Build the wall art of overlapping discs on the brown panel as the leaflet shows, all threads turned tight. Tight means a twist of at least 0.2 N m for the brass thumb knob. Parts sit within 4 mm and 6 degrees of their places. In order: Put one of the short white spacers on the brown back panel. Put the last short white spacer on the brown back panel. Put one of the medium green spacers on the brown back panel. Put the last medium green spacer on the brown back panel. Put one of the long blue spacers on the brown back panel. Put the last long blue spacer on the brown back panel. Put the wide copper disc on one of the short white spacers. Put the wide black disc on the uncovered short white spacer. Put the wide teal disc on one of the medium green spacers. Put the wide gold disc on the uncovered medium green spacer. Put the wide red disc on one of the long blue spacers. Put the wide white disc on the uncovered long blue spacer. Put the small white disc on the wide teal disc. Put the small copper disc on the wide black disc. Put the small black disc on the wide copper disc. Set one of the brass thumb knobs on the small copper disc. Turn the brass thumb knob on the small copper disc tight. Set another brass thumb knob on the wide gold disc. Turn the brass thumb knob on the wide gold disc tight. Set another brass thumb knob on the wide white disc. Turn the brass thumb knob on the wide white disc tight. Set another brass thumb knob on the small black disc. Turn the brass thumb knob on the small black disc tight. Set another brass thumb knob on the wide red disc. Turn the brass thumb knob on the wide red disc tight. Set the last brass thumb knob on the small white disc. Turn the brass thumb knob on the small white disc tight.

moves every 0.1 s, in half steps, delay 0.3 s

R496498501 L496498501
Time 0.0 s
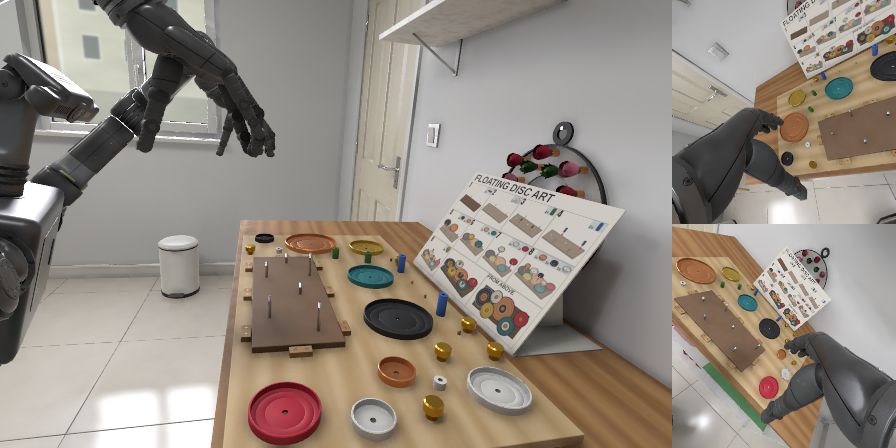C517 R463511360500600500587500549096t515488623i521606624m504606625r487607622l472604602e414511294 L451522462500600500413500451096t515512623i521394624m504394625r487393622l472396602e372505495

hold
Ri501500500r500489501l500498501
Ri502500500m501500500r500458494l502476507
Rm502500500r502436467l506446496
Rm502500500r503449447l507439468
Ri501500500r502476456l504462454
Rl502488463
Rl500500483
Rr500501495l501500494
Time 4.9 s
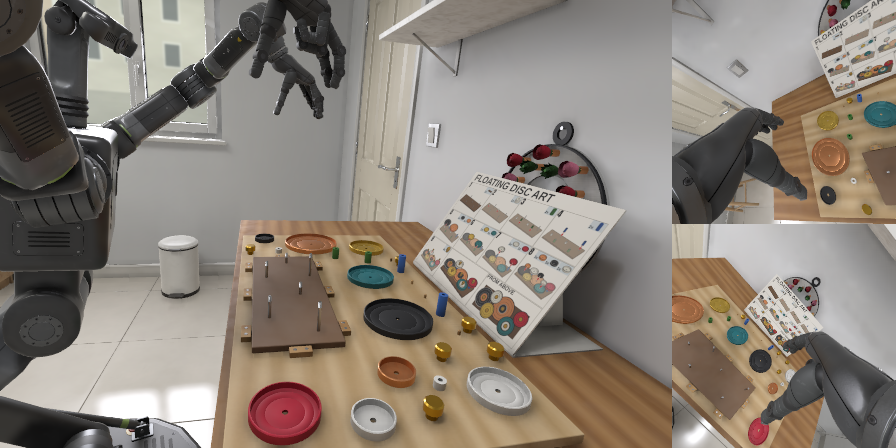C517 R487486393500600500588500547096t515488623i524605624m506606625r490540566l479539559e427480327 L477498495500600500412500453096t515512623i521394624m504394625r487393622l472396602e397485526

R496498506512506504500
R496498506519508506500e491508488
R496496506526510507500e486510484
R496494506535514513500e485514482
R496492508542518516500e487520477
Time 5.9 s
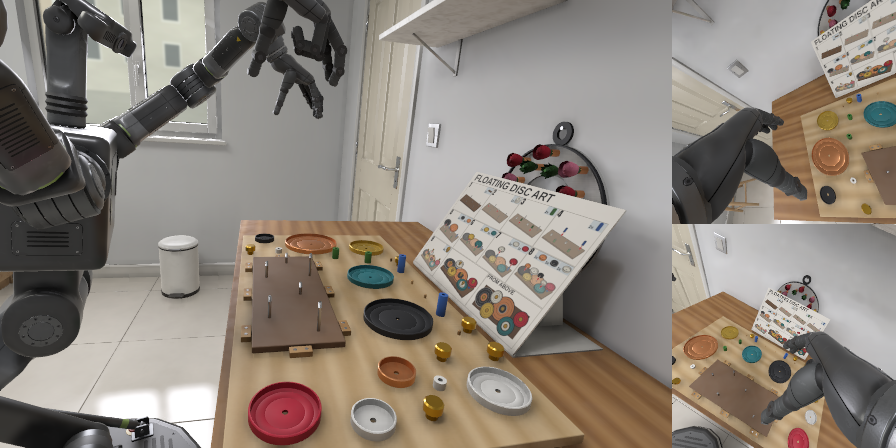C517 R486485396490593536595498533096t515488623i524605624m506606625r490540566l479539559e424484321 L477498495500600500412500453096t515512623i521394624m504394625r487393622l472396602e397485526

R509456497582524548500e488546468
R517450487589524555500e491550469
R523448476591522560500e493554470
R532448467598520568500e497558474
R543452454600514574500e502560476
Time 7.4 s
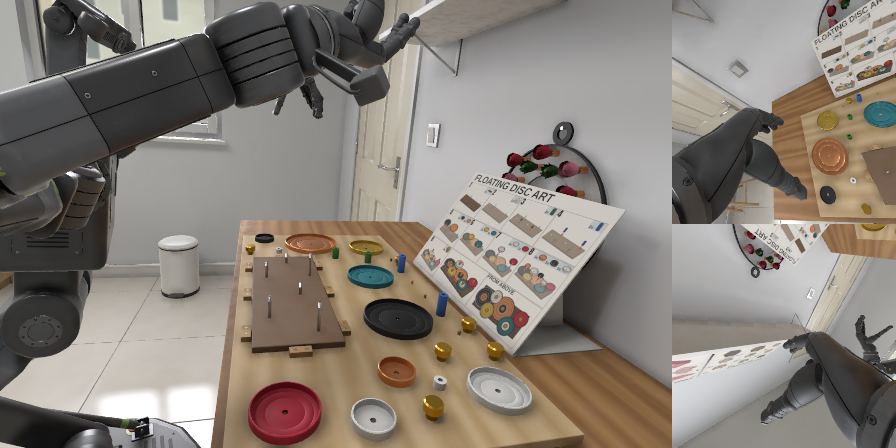C517 R522465370555420522525541587096t515488623i524605624m506606625r490540566l479539559e425523305 L477498495500600500412500453096t515512623i521394624m504394625r487393622l472396602e397485526

R560626518585496596500
R548626521578504595500
R534622517568512590500e536508517
R520616514557516584500e533506515
R508602510548520578500
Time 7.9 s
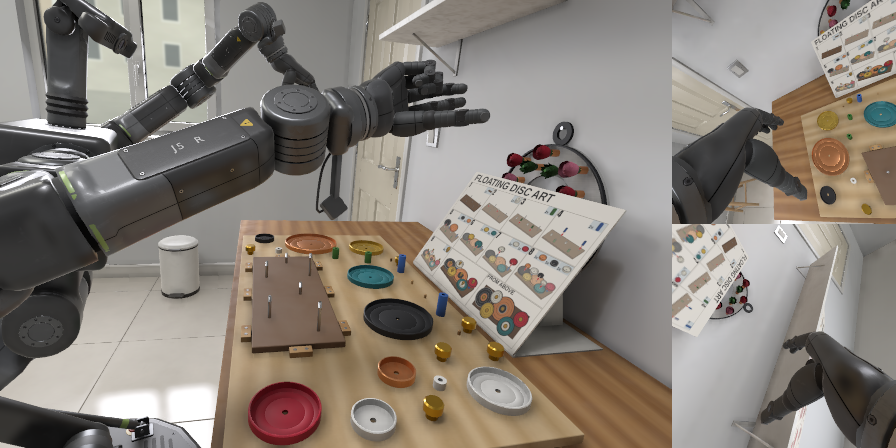C517 R544498369599493489509469595096t515488623i524605624m506606625r490540566l479539559e435531308 L477498495500600500412500453096t515512623i521394624m504394625r487393622l472396602e397485526

R498588505540522573500
R487580505534524568500e525494516
R479570501528526564500e525494516
R475556501522526558500e523494515
R471548498518524553500e522498513
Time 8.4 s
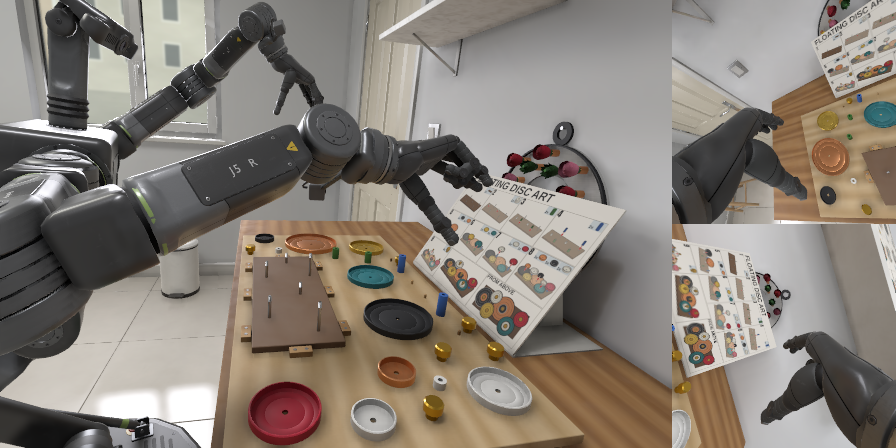C517 R549530372574566491553449568096t515488623i524605624m506606625r490540566l479539559e443532312 L477498495500600500412500453096t515512623i521394624m504394625r487393622l472396602e397486526

R470534494515524546500e510474509 Le500498496
R469526492513522540500e507470506 Le500500496
R466520489511524541500e504470505
R460520485512528545500e503468509
R462510484510526539500
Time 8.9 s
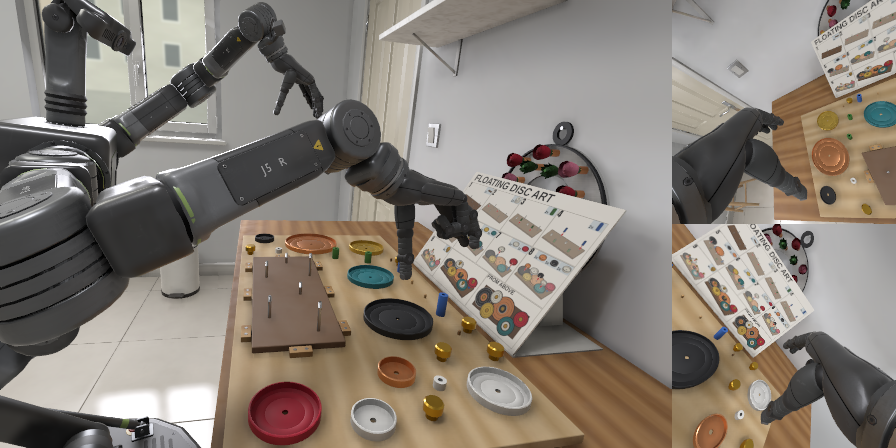C517 R542546372533594495585472545096t515488623i524605624m506606625r490540566l479539559e448531316 L477498495500600500412500453096t515512623i521394624m504394625r487393622l472396602e397485526

R472506489506518528500
R483504494503510518500
R488500496500506511500
R491498499500504504500
hold
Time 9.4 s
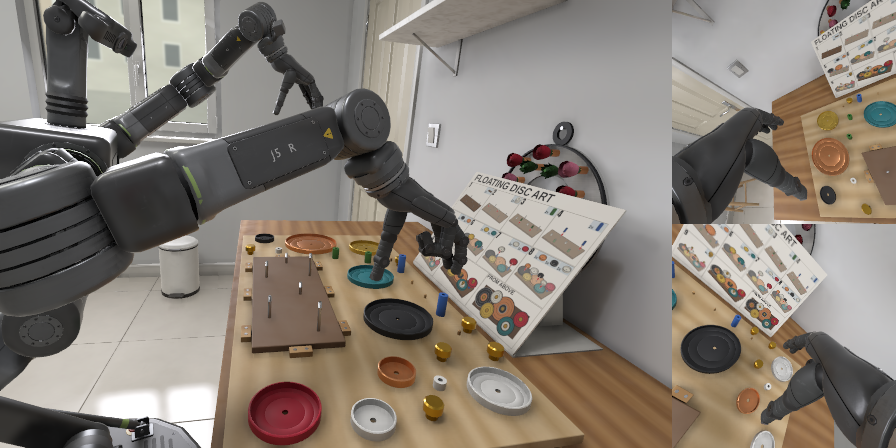C517 R534550370505600500596495528096t515488623i524605624m506606625r490540566l479539559e449526317 L477498495500600500412500453096t515512623i521394624m504394625r487393622l472396602e397485526

hold
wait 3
R497494503
hold
hold
R496496501
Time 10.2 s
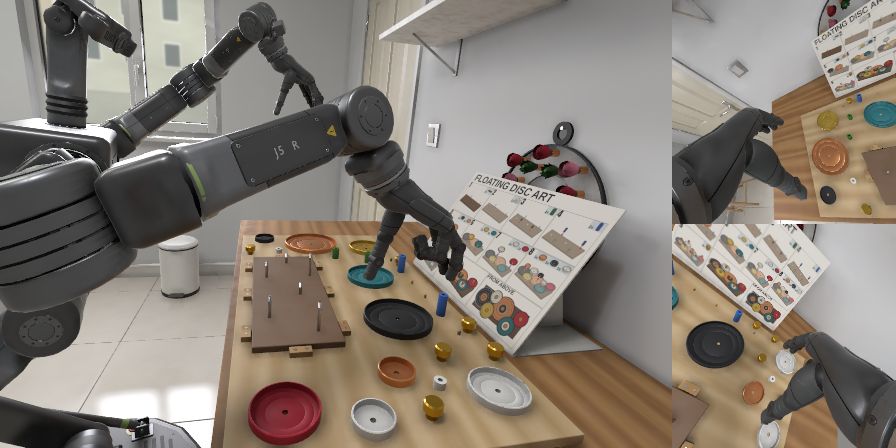C517 R532551369500600500597500525096t515488623i524605624m506606625r490540566l479539559e449525317 L477498495500600500412500453096t515512623i521394624m504394625r487393622l472396602e397485526

hold
hold
R503478497500498500500t500504501i500493501m500496500 L470500507
R514464491500496500500t500510501i500487501m500490500 L443504513
R537470478500490500500t500511501i500486501m500488500 L413506524
R555494465500486500500t500513500i500489500m500488500e518476519 L397510528
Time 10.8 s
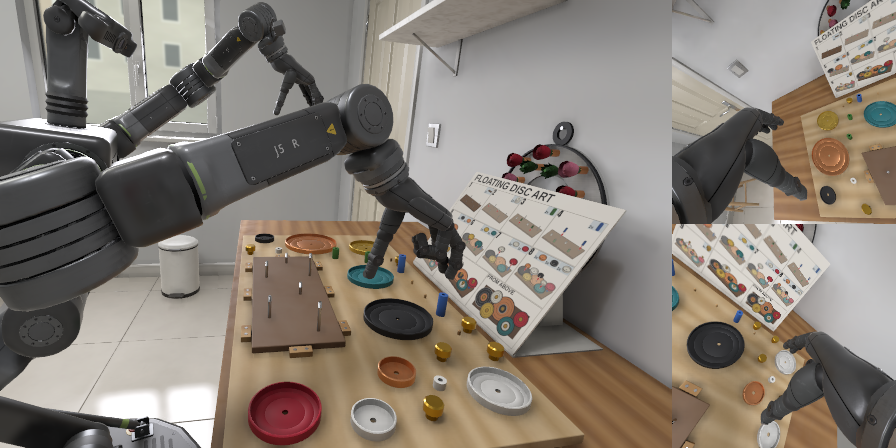C517 R532550369500600500597500525096t515488623i524605624m506606625r490540566l479539559e450525317 L477498495500600500412500453096t515512623i521394624m504394625r487393622l472396602e397485526

R555536465500480500500t500512500i500489500m500488500 L388510527e418502556
R542568474499476498500t500513500i500489500m500488500 L388512525e412500550
R522592483500476500500t500514500i500489500m500488500 L388510525
R511596490500478500500t500512500i500488500m500488500 L386512527e408510540
R504594494499480498500t500510500i500489500m500488500 L387512529e400510535
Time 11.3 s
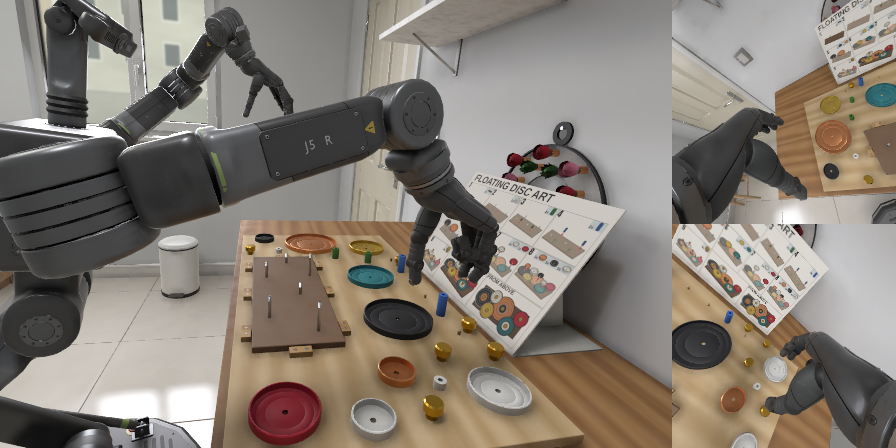C517 R544550363499600500593501537066t515506624i524585626m506588625r490540566l479539559e453521321 L453501501501600500412501453096t515512623i521394624m504394625r487393622l472396602e382486539

R502586499501484497500t500509500i500494500m500490500 L385510528e403518532
R498564501t500502500i500496500m500495500 L385510528e410528529
R498546501t500503500m500497500 L388512527
R498524501500500500500i500498500 L393510527
R498512501t500508499i500496499m500495499r500501498l500501499 L396510526
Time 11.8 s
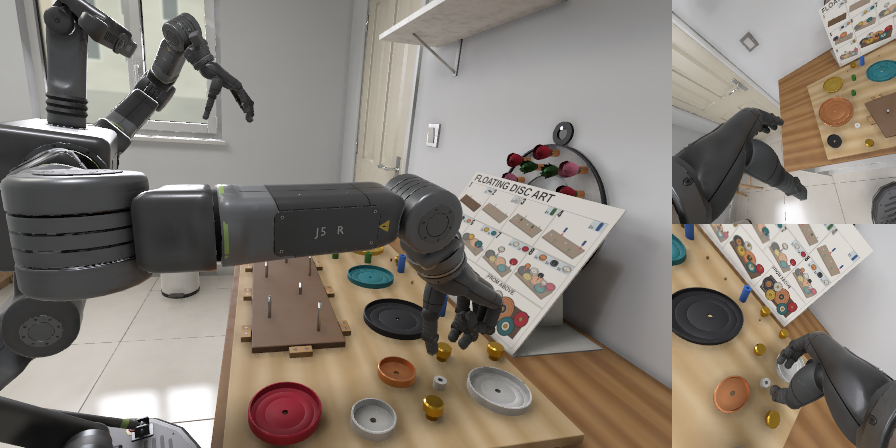C517 R546574361500600500585500552033t515522624i524570626m506571625r490540566l479539559e454526321 L425504508501600500412501453096t515512623i521394624m504394625r487393622l472396602e358489550

Rt500501500i500500499m500499500r500501500l500501500 L416508521
Rt499500500i500501500m500501500l500500501 L440506516
Rt500498500r500500501 L469502509
Rt500499500
L498498501
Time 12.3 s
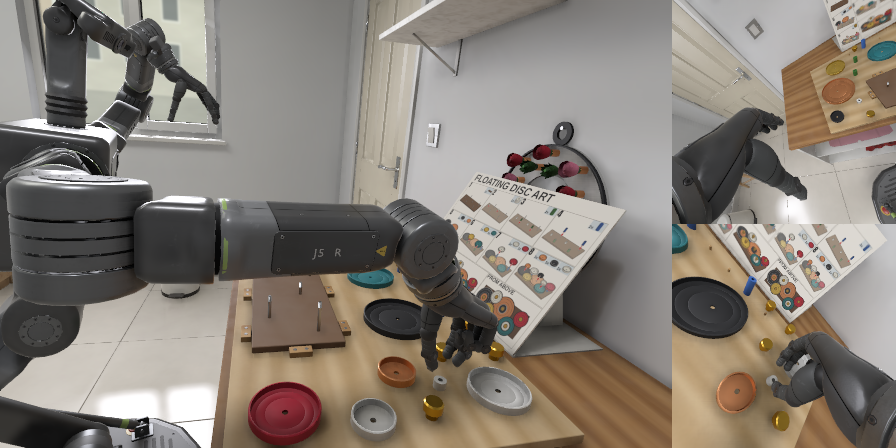C517 R546579361499600500585500552025t515527624i524567625m506567625r490541566l479540559e454527321 L400507513501600500412501453096t515512623i521394624m504394625r487393622l472396602e338500555

hold
R498498501
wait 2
L500498504
L498498505
hold
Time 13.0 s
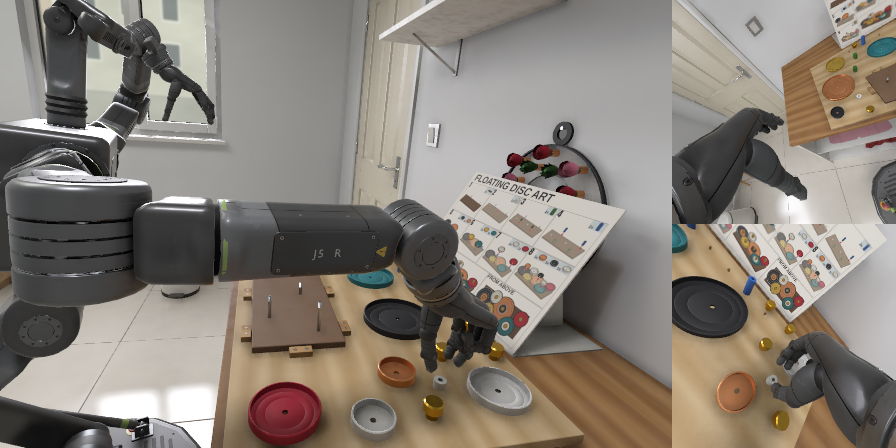C517 R546579361500600500585500552029t515525624i524568625m506569625r490541566l479539560e454527320 L398507514500600500412500453096t515512623i521394624m504394625r487393622l472396602e335501555

hold
hold
R497514499
R499528496
R499534496
R499528498
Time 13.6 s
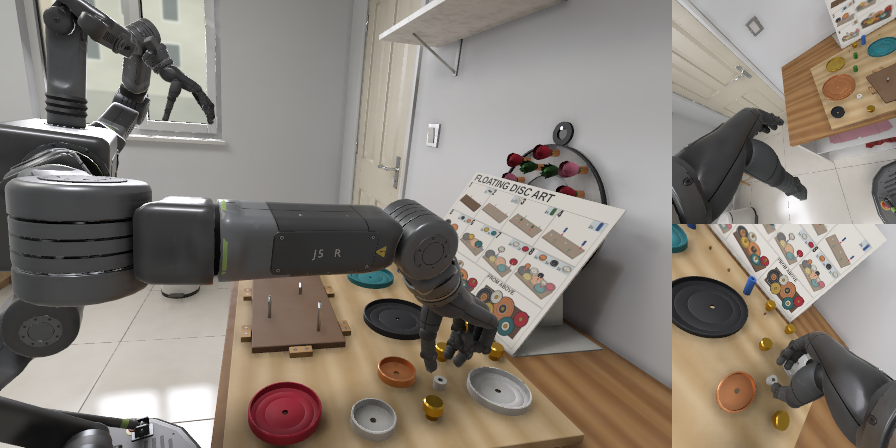C517 R546579361499600500585500552029t515525624i524568625m506569625r490541566l479539560e454527320 L398507514500600500412500453096t515512623i521394624m504394625r487393622l472396602e335502555

R498518501
R498508501
R499500503
hold
hold
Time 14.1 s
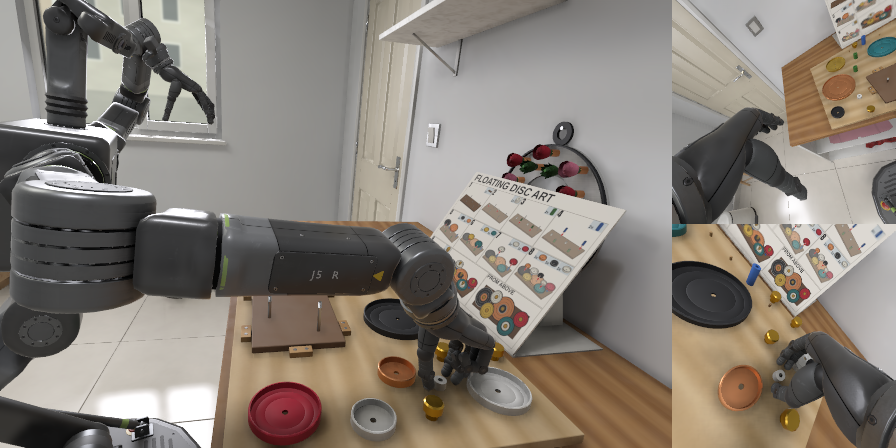C517 R546587360499600500585501552029t515525624i524568625m506569625r490541566l479539560e454529320 L398507514500600500412500453096t515512623i521394624m504394625r487393622l472396602e335502555

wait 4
R500498500t500505500i500495500m500495500
R499498498
Ri500494500m500495500
Rt500504500i500494500m500495500
Rt500503500i500494500m500495500
Rt500503500i500494500m500495500
